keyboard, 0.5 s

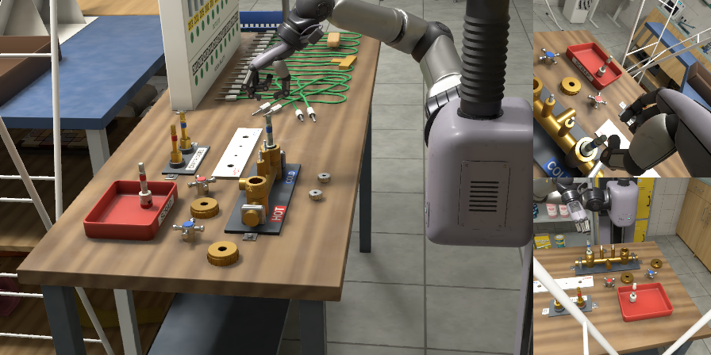R -28 525 1392, 0 98 -21, -100 0 1, 12, tips 14 22 90, 14 57 91, 5 36 62, -8 34 56. Base. Camera 1495, -3 44 90, 100 6 0

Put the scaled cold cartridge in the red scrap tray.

> a1 f39 q1 x1
